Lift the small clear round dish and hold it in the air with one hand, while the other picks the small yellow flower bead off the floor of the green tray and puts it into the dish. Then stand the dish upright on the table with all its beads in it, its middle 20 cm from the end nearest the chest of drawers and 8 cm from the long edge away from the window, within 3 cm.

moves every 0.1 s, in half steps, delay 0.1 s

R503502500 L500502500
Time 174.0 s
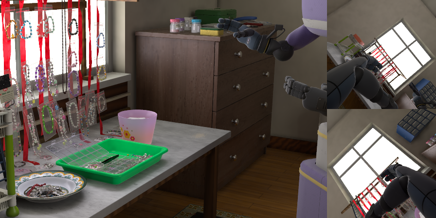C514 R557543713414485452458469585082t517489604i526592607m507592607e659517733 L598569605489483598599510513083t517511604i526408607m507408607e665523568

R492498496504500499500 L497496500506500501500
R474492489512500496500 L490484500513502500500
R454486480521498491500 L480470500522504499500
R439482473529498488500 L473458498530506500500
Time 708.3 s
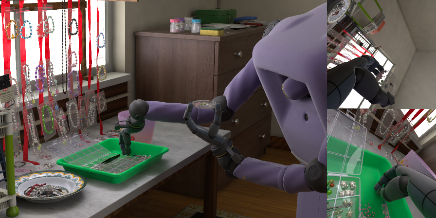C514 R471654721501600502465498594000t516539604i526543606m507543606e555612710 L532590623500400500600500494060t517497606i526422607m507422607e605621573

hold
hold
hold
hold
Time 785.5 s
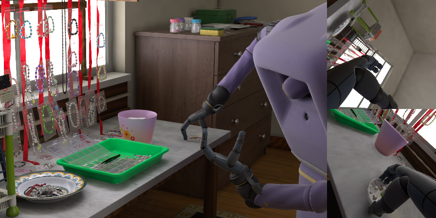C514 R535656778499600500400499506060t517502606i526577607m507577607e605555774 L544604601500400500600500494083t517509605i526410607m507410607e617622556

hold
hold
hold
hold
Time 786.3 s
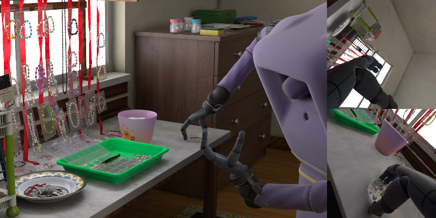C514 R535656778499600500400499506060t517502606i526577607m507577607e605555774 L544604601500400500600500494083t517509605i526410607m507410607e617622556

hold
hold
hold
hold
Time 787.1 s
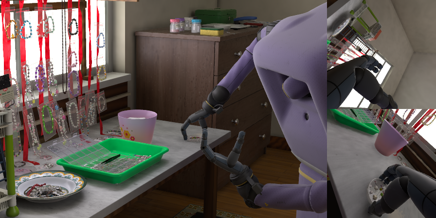C514 R535656778499600500400499506060t517502606i526577607m507577607e605555774 L544604601500400500600500494083t517509605i526410607m507410607e617622556

hold
hold
hold
hold
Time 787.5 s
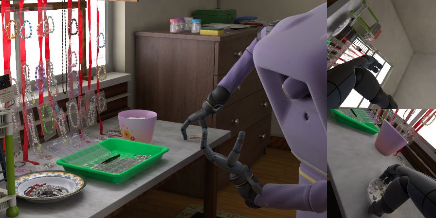C514 R535656778499600500400499506060t517502606i526577607m507577607e605555774 L544604601500400500600500494083t517509605i526410607m507410607e617622556

hold
hold
hold
hold
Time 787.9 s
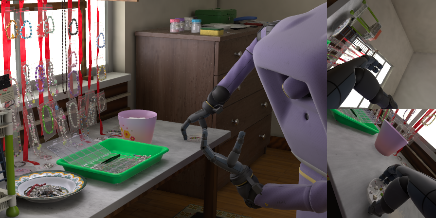C514 R535656778499600500400499506060t517502606i526577607m507577607e605555774 L544604601500400500600500494083t517509605i526410607m507410607e617622556

hold
Rt500506501i500496500m500498500
Rt500501500i500499500m500499500
Rt500498500i500502500m500502500
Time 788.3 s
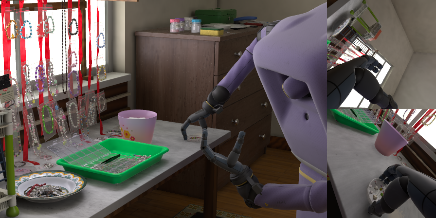C514 R535656778499600500400499506060t517501606i526577607m507577607e605555774 L544604601500400500600500494083t517509605i526410607m507410607e617622556

Rt500496500i500504500m500504500
Rt500491499i500511500m500511500
Rt500490498i500512500m500514500
Rt500493499i500509500m500513499
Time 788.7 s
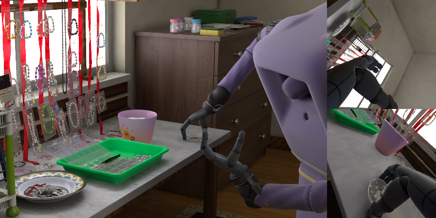C514 R535656777499600500400499506074t516495606i526584607m507584607e605555774 L544604601500400500600500494083t517509605i526410607m507410607e617622556

Rt500498500i500503500m500509499
Rm500502500
Rm500499500
Ri500498500m500498500
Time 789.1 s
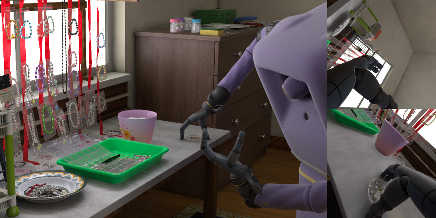C514 R535656777499600500400499506082t516490605i526592607m507592606e605555774 L544604601500400500600500494083t517509605i526410607m507410607e617622556

hold
R503494500
R503484500
R502466499
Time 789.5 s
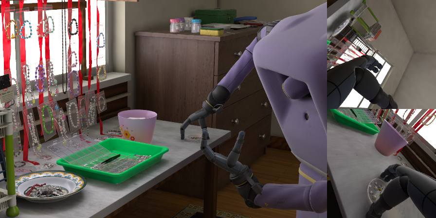C514 R535655778499600500400499506082t516491605i526590607m507590607e605555775 L544604601500400500600500494083t517509605i526410607m507410607e617622556

R502442499
R502424496
R506420488
R508426481
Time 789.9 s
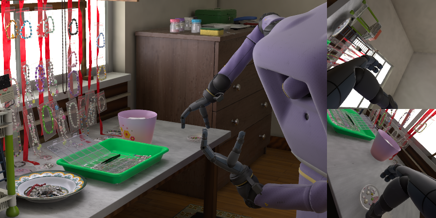C514 R535641777499600500400499506082t517491605i526590607m507590607e606543775 L544604601500400500600500494083t517509605i526410607m507410607e617622556

R511432479
R510440480
R511452484
R507468490
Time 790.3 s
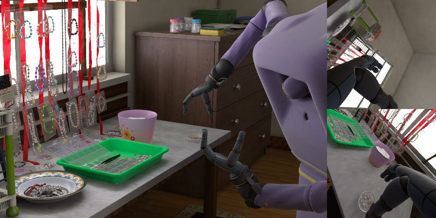C514 R537627773499600500400499506082t517491605i526590607m507590607e608529772 L544604601500400500600500494083t517509605i526410607m507410607e617622556

R504486495
hold
hold
hold
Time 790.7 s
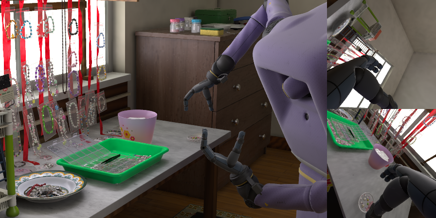C514 R537624772499600500400499506082t517491605i526590607m507590607e609524771 L544604601500400500600500494083t517509605i526410607m507410607e617622556

hold
hold
hold
hold
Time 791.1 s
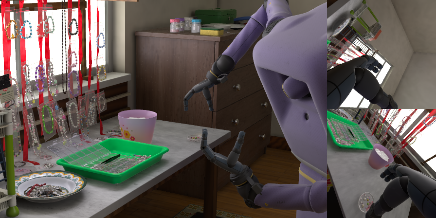C514 R537624772499600500400499506082t517491605i526590607m507590607e609525771 L544604601500400500600500494083t517509605i526410607m507410607e617622556

hold
hold
hold
hold
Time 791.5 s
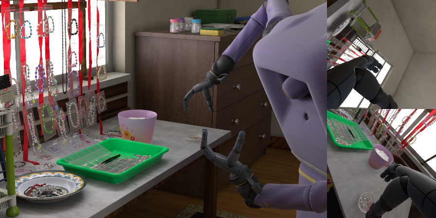C514 R537624772499600500400499506082t517491605i526590607m507590607e609525771 L544604601500400500600500494083t517509605i526410607m507410607e617622556

hold
hold
hold
hold
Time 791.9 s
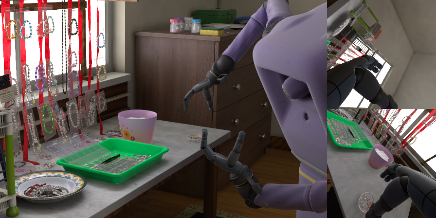C514 R537624772499600500400499506082t517491605i526590607m507590607e609525771 L544604601500400500600500494083t517509605i526410607m507410607e617622556

hold
hold
hold
hold
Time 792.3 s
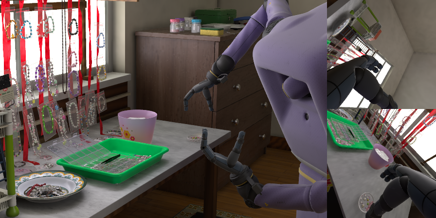C514 R537624772499600500400499506082t517491605i526590607m507590607e609525771 L544604601500400500600500494083t517509605i526410607m507410607e617622556

hold
hold
hold
hold
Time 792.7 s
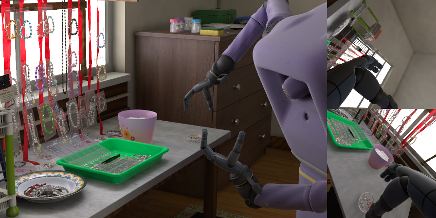C514 R537624772499600500400499506082t517491605i526590607m507590607e609525771 L544604601500400500600500494083t517509605i526410607m507410607e617622556

hold
hold
hold
hold
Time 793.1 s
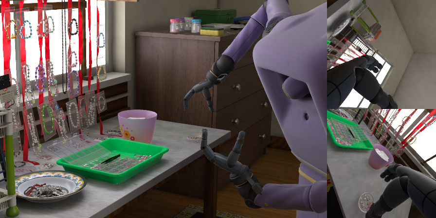C514 R537624772499600500400499506082t517491605i526590607m507590607e609525771 L544604601500400500600500494083t517509605i526410607m507410607e617622556

hold
hold
hold
hold
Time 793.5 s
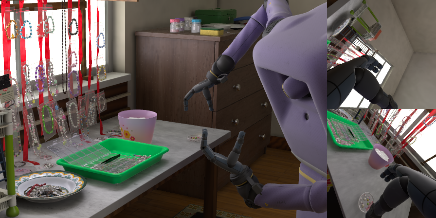C514 R537624772499600500400499506082t517491605i526590607m507590607e609525771 L544604601500400500600500494083t517509605i526410607m507410607e617622556

done
